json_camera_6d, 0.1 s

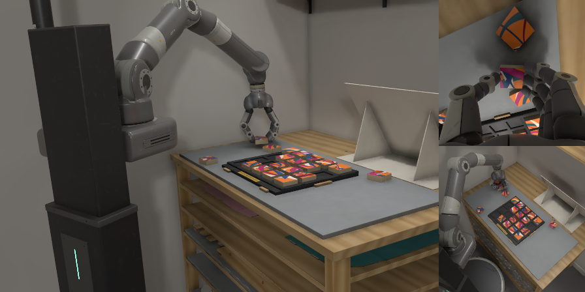R 162 -39 1873, 9 97 24, 99 -10 3, 46, tips 0 -35 176, 30 33 178, 0 34 178, -30 33 178. Base. Camera 482, -6 -97 -24
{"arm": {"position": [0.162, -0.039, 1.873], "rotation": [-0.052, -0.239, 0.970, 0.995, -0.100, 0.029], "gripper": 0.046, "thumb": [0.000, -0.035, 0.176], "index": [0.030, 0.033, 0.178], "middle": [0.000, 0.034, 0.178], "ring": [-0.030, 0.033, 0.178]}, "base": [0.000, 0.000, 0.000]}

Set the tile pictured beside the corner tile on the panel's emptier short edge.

{"arm": {"position": [0.165, -0.052, 1.840], "rotation": [-0.113, -0.230, 0.967, 0.988, -0.127, 0.086], "gripper": 0.032, "thumb": [0.000, -0.031, 0.174], "index": [0.030, 0.031, 0.178], "middle": [0.000, 0.031, 0.178], "ring": [-0.030, 0.030, 0.177]}, "base": [0.000, 0.000, 0.000]}
